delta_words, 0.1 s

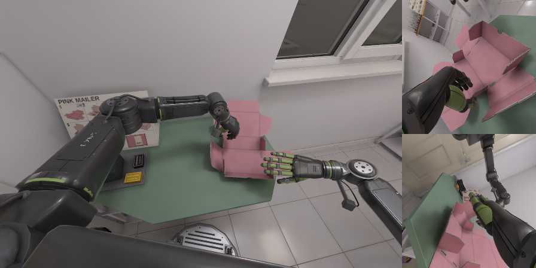R 309 506 248, -45 77 45, -89 -44 -13, 29, tips 55 104 74, 27 143 97, 4 153 102, -17 144 98, -40 123 85. L 115 497 423, -18 94 28, -97 -21 9, 26, tips 15 -26 124, 21 -67 125, 4 -67 125, -13 -68 122, -27 -70 110. Base. Head 9 49. Camera 1404, 0 75 66, 100 0 0

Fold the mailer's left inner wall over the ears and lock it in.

R right 0t500500500i500500500m500500500r499500501l500500500 L down 12 away 1 close 1t501500500i500501500m500500500r500500500l500500500 B500500500 E499500
